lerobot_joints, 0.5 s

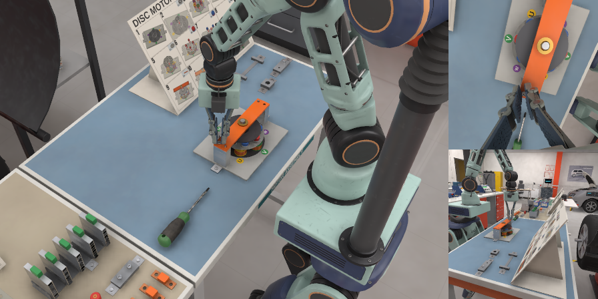R joints -40 16 -44 135 20 35 40, 359 -1 96, 0 0 -100, -86 -52 0, 9. Torso joints 390. Base. Camera -149 731 1039, 37 -55 -75, -82 -57 1
{"j1.pos": -39.8, "j2.pos": 16.2, "j3.pos": -43.7, "j4.pos": 134.6, "j5.pos": 19.7, "j6.pos": 35.2, "j7.pos": 39.9, "grip.pos": 6, "t1.pos": 390.0, "forward.pos": 0.0, "left.pos": 0.0, "turn_left.pos": 0.0}

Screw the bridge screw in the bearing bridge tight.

{"j1.pos": -39.8, "j2.pos": 16.1, "j3.pos": -43.6, "j4.pos": 134.6, "j5.pos": 19.6, "j6.pos": 35.2, "j7.pos": 39.5, "grip.pos": 17, "t1.pos": 389.9, "forward.pos": -0.1, "left.pos": -0.2, "turn_left.pos": 0.0}
